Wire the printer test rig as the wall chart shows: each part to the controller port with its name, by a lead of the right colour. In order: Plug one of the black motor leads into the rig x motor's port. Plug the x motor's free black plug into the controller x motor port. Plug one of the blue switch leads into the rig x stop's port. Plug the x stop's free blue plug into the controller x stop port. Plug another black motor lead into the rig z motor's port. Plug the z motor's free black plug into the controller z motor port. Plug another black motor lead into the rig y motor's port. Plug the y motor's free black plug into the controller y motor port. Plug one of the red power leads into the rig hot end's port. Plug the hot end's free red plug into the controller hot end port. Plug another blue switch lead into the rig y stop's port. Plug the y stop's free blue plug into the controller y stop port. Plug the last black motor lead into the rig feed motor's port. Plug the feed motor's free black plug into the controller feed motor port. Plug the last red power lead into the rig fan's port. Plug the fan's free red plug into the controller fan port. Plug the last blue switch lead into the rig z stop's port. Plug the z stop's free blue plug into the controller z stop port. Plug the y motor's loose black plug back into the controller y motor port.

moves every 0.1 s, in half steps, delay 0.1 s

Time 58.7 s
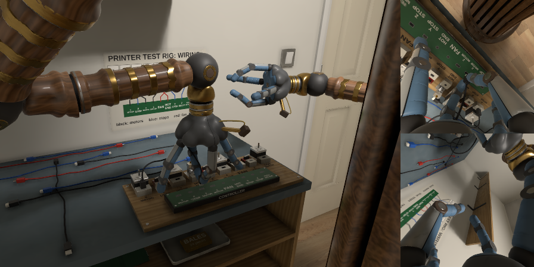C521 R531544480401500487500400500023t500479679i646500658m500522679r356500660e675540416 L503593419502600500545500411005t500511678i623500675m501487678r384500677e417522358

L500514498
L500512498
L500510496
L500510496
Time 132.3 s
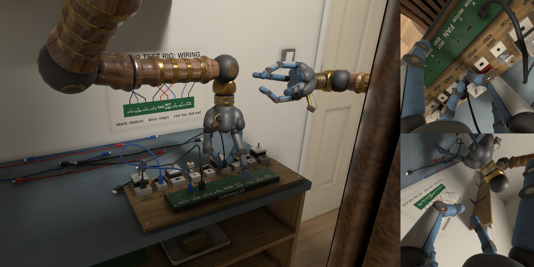C521 R558544494401500486500400500023t500479679i646500657m500521679r354500657e685530417 L521597450502600493411499455007t500512678i616500677m500485679r384500677e436516394

Lt500477484i495500501m500535474r504500501
Lt500512499i494500502m500492500r506500501
Li494500501r506500501
Lt500512499i493500501r507500501
Lt500511500i494500501m500489502r508500501
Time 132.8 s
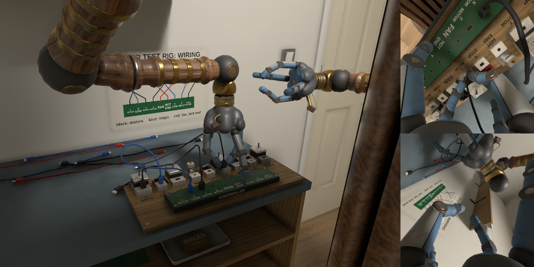C521 R558544494401500486500400500023t500479679i646500657m500521679r354500657e685530417 L521598450502600492411499455017t500519677i610500678m500482677r390500678e436516394

Lt500504501i493500501m500496501r508500501
Lt500500501i493500501r508500501
Lt500497502i493500501m500501500r508500501
Li493500500r508500500
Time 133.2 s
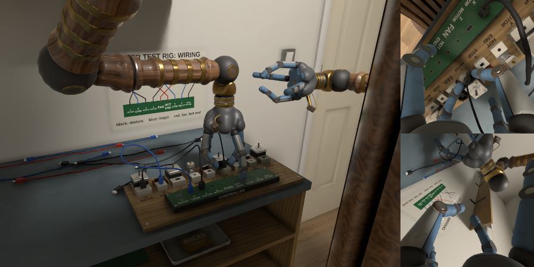C521 R558544494401500486500400500023t500479679i646500657m500521679r354500657e685530417 L521598450502600493411499455033t500527678i600500680m500474679r401500680e436516394

Li494500500r507500500
Li494500500r506500499
Li493500499r507500499
Li494500499r506500499
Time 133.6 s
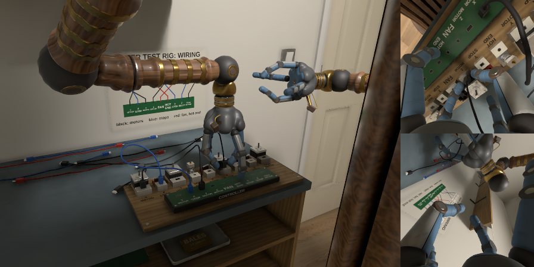C521 R558544494401500486500400500023t500479679i646500657m500521679r354500657e685530417 L521598450502600492411499455031t500525679i594500680m500475679r409500680e436516394

L498496498i494500499
L498482498i496500500
L498466496e492482508
L500450496504500500500e488476510
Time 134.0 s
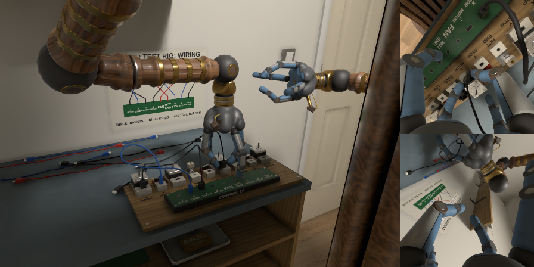C521 R558544494401500486500400500023t500479679i646500657m500521679r354500657e685530417 L521596450502600493411499455031t500525679i586500679m500475679r415500679e436515394

L500438498506500502500e488474510
L500436496508500504500e492472512
L500440496510500504500
L498442500506500504500
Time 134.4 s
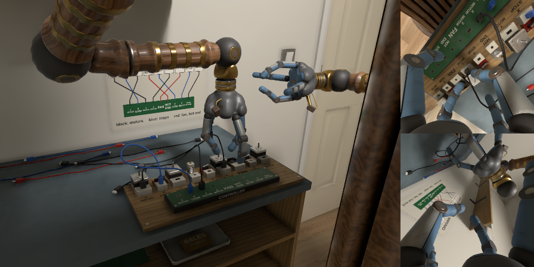C521 R558544494401500486500400500023t500479679i646500657m500521679r354500657e685530417 L521582450500600498411499455031t500525679i585500679m500475679r415500679e432508396

L494440504502498502500
L480422516500488500500
L463408527498474500500e486460512
L441414543498452500500e480462504
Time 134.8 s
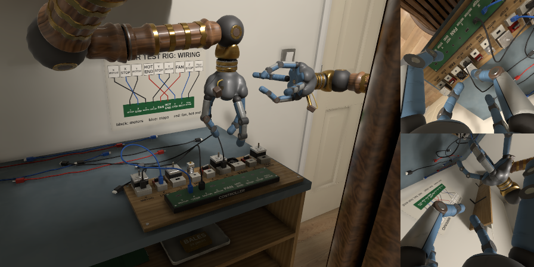C521 R558544494401500486500400500023t500479679i646500657m500521679r354500657e685530417 L518566453499600500414500449031t500525679i585500679m500475679r415500679e430501398

L427432551500438500500e478472496
L433452543500446500500e478464498
L453470529500462500500e480454504
L476484516500480500500e490466506
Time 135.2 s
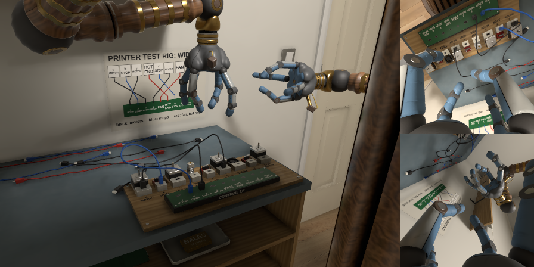C521 R558544494401500486500400500023t500479679i646500657m500521679r354500657e685530417 L505554462500600499438499422031t500525679i585500679m500475679r415500679e425496397

L494494502500494500500
hold
hold
hold
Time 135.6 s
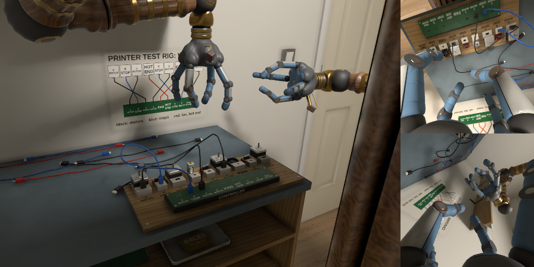C521 R558544494401500486500400500023t500479679i646500657m500521679r354500657e685530417 L502552465500600499445499416031t500525679i585500679m500475679r415500679e424491397

hold
hold
L474502494500516500500t500494500i556500482m500505500r444500483
L446504489500534500500i561500478r439500479
L422506485500552500500t500499499m500502499
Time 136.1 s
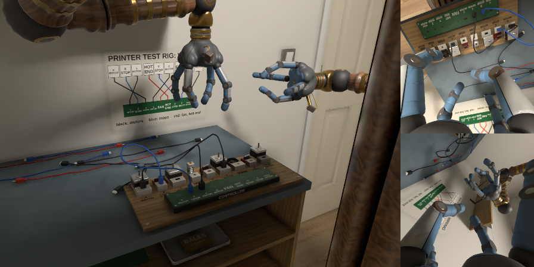C521 R558544494401500486500400500023t500479679i646500657m500521679r354500657e685530417 L500552464499600499441499419029t500524679i596500679m500476679r403500679e423491396

L410508482500568500500t500492496i515500491m500513494r486500490e449476447
L404508482500574500500t500499500i505500496m500502500r496500496e449472443
L404508482500574500500e453468445
L406514484500574500500e455460447
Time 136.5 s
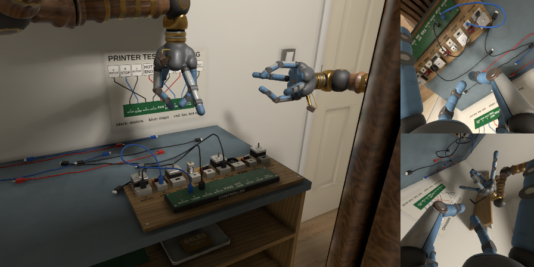C521 R558544494401500486500400500023t500479679i646500657m500521679r354500657e685530417 L481554461499600500410499456012t500517677i645500659m500485676r356500660e412487384

L408522486500574500500e463466451
L416532488500574500500e473484455
L438554497500576500500e488502476
L462574503502580500500e500514494
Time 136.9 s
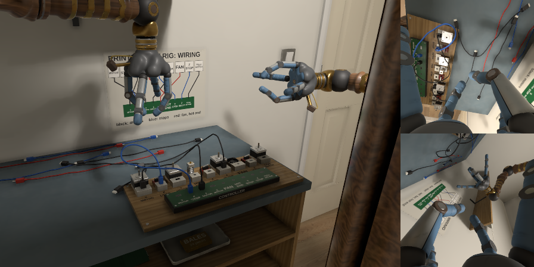C521 R558544494401500486500400500023t500479679i646500657m500521679r354500657e685530417 L462559459500600500401500512018t500519679i646500657m500481679r354500657e403480373

L478594512502584502500
L484606516502582502500
L490594514502566500500
L494568508502546500500
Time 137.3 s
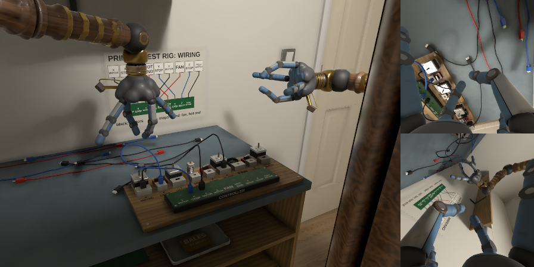C521 R558544494401500486500400500023t500479679i646500657m500521679r354500657e685530417 L455580461500600500427500569018t500519679i646500657m500481679r354500657e405485373

L496534504502524502500
hold
L502498498502500500500
hold
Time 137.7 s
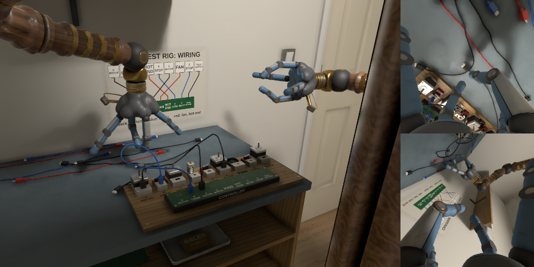C521 R558544494401500486500400500023t500479679i646500657m500521679r354500657e685530417 L454589463499600500444500583018t500519679i646500657m500481679r354500657e407489375

hold
hold
L500514498500498500500t500502500m500498500e506504506
L500532498500496500500e510514508
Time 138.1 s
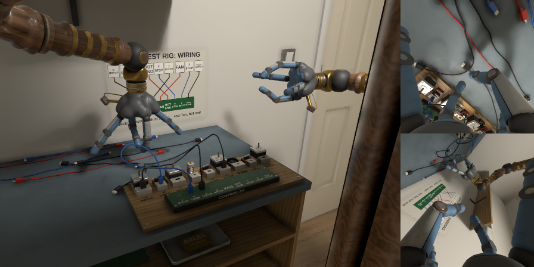C521 R558544494401500486500400500023t500479679i646500657m500521679r354500657e685531417 L454590463500600501444499583018t500519679i646500657m500481679r354500657e407489374

L500538498500496500500
L500538500502496500500
L500538498
L498538496
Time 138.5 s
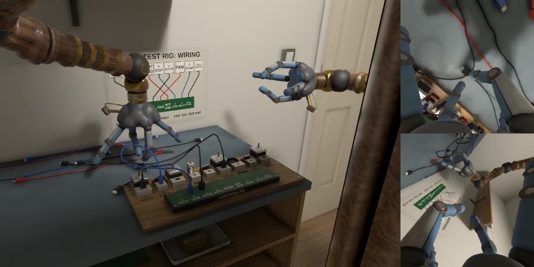C521 R558544494401500486500400500023t500479679i646500657m500521679r354500657e685530417 L454598463500600501442499581022t500521679i646500657m500479679r354500657e408493375

L498530498
L500520498
L500512496
L500508496
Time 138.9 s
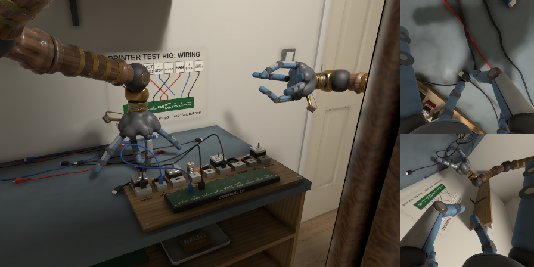C521 R558544494401500486500400500023t500479679i646500657m500521679r354500657e685530417 L454605463500600501442499581022t500521679i646500657m500479679r354500657e410497375

hold
hold
hold
Lt500495500m500504500
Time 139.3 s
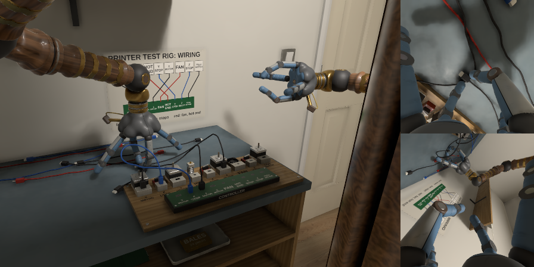C521 R558544494401500486500400500023t500479679i646500657m500521679r354500657e685530417 L454605463500600501442499581022t500521679i646500657m500479679r354500657e410497375

hold
L498502496t500499500m500501500
Lt500494497i498500502m500508496r502500502
Lt500490495i493500506m500513493r506500505
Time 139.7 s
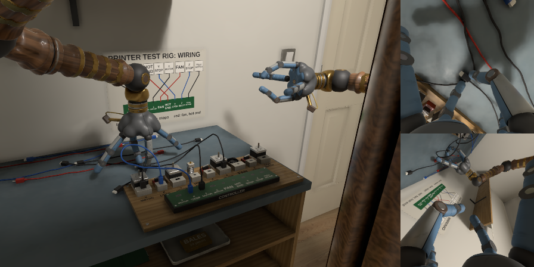C521 R558544494401500486500400500023t500479679i646500657m500521679r354500657e685530417 L454605463500600501442499581019t500519679i646500658m500480679r354500658e410497375

Lt500488494i492500506m500517492r508500506
Lt500494497i492500506m500509496r508500506
Lt500497498i492500506m500504498r508500506
L500500498t500497499i494500505
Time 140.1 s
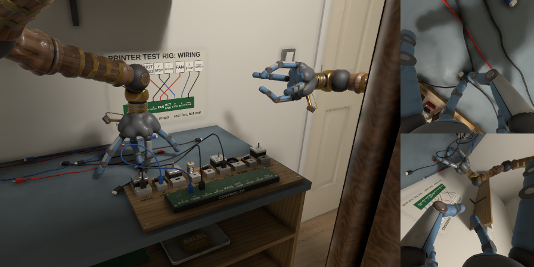C521 R558544494401500486500400500023t500479679i646500657m500521679r354500657e685530417 L454605463500600501442499581010t500515678i637500664m500486677r362500664e410497375

L500500498i494500504r505500504
Lr504500503
Lt500497498i498500501
L500498498t500498499i503500498m500503499r499500499
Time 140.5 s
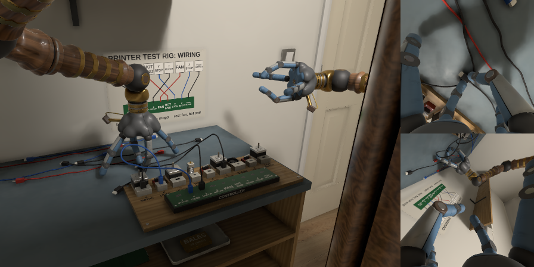C521 R558544494401500486500400500023t500479679i646500657m500521679r354500657e685530417 L454605463499600501442499581011t500515678i630500669m500485677r369500669e410497375

L500498496t500502500i510500493m500499501r491500494
L500498496t500505501i513500491m500495502r486500490
Lt500505501i512500491m500494502r488500490
Lt500504501i507500494
Lr496500496
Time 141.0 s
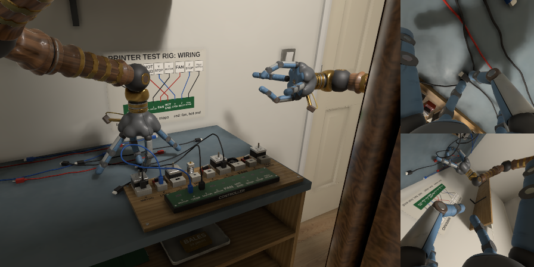C521 R558544494401500486500400500023t500479679i646500657m500521679r354500657e685530417 L454605463500600501442499581019t500520679i644500659m500481679r357500661e410497375

L500494498m500498500
L500488498i503500497r495500496
L498476498r495500496
L498464498
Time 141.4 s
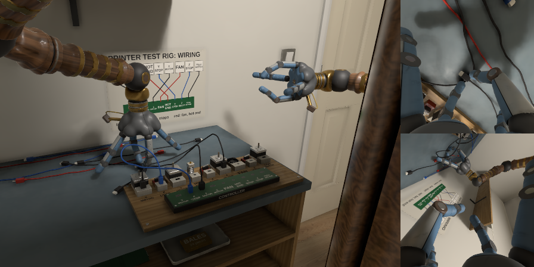C521 R558544494401500486500400500023t500479679i646500657m500521679r354500657e685530417 L454603463500600501442499581023t500521679i643500661m500479679r356500659e410496375

L498452498498500500500r499500499
L500446496498500498500m500501500r499500499
L500452498i504500496
L500466498
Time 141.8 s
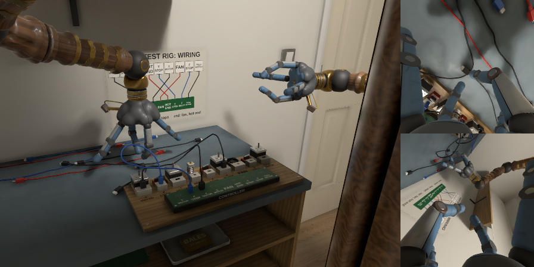C521 R558544494401500486500400500023t500479679i646500657m500521679r354500657e685530417 L454594463500600500442500581023t500521679i643500660m500479679r355500659e408492374

L500482498498500500500
Li503500497
hold
hold
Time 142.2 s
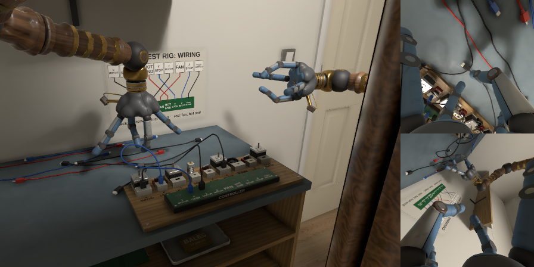C521 R558544494401500486500400500023t500479679i646500657m500521679r354500657e685530417 L454589463500600500442500581022t500521679i643500661m500479679r355500659e407490375

L498516496500498500500i503500497e506504508
L498532496500496500500
L500538498500496500500
L500538498500496500500i503500497
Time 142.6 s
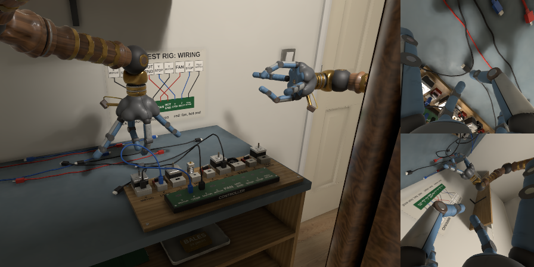C521 R558544494401500486500400500023t500479679i646500657m500521679r354500657e685530417 L454593463500600499440501580022t500521679i642500661m500479679r355500659e408491375

L498538498
L498536496i503500497
L500530496i503500497
L500520498i503500497
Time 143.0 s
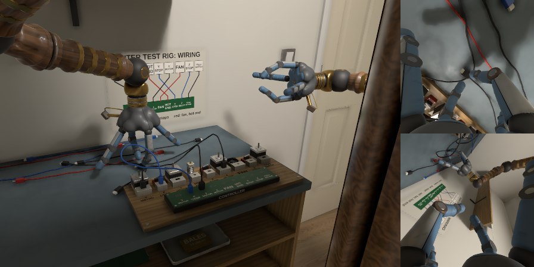C521 R558544494401500486500400500023t500479679i646500657m500521679r354500657e685530417 L454603463500600499439501579022t500521679i640500663m500479679r355500659e410497376

L498512498i503500497
L498508498i503500497
hold
Li505500496
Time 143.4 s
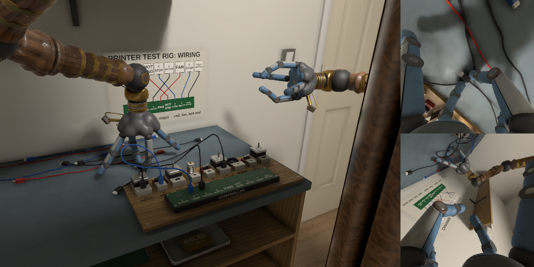C521 R558544494401500486500400500023t500479679i646500657m500521679r354500657e685530417 L454605464500600499439500579021t500520679i637500665m500479679r355500659e411498376

hold
hold
Lt500496500i506500494m500505500r499500499
hold
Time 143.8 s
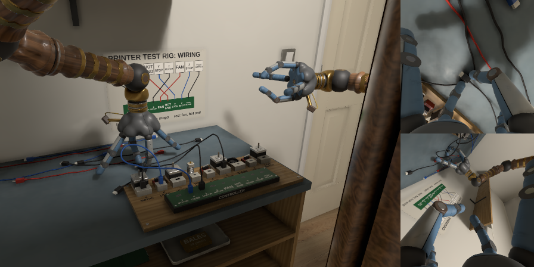C521 R558544494401500486500400500023t500479679i646500657m500521679r354500657e685530417 L454605464500600499439500579021t500520679i642500661m500479679r355500659e411498376

L500504496t500495500m500503500
L500504496t500495498i503500497m500508496r499500499
L500502496t500491495i501500499m500514493r502500502
Lt500489494i497500503m500517491r506500505
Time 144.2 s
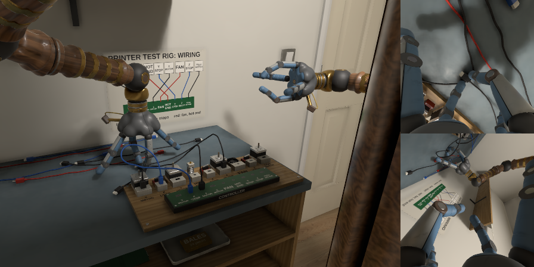C521 R558544494401500486500400500023t500479679i646500657m500521679r354500657e685530417 L454604464500600499439500579016t500517679i641500662m500481679r356500660e411498376

Lt500495497i495500504m500508496r508500506
Lt500498499i498500502m500504498r505500504
hold
Li501500499r496500497
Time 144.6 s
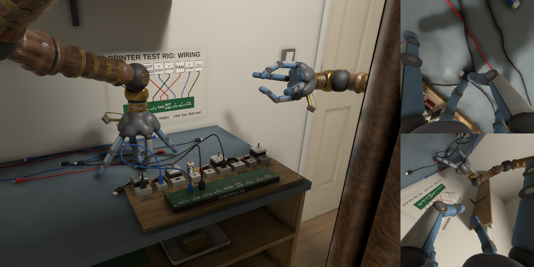C521 R558544494401500486500400500023t500479679i646500657m500521679r354500657e685530417 L454604463500600499439500579006t500514677i637500666m500488677r367500668e411498375

hold
L500500498t500499499i502500499m500502499r499500499
Lt500501500i502500499m500501500r501500501
L500500496m500499500
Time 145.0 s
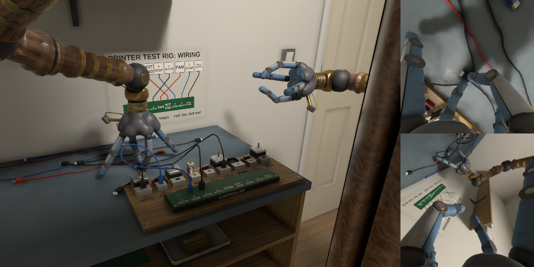C521 R558544494401500486500400500023t500479679i646500657m500521679r354500657e685530417 L454604464500600499439501579007t500514677i635500667m500487677r366500668e411498376

Lt500502500m500498500
Lt500502500m500497500
Lt500503500m500497500
L498494498
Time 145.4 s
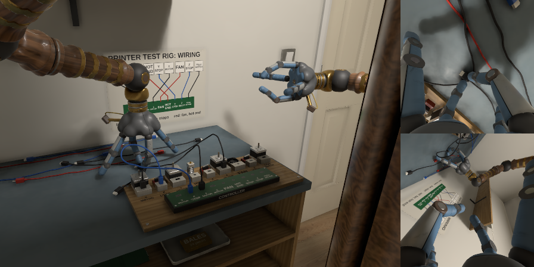C521 R558544494401500486500400500023t500479679i646500657m500521679r354500657e685530417 L454604463500600499439501579010t500516677i634500667m500486677r367500668e411498375

L498486498
L500468496i504500497m500498501r497500498
L500446496t500501501i507500494m500497501r493500494
L498436498502500500500t500502502i506500495m500496502r492500494
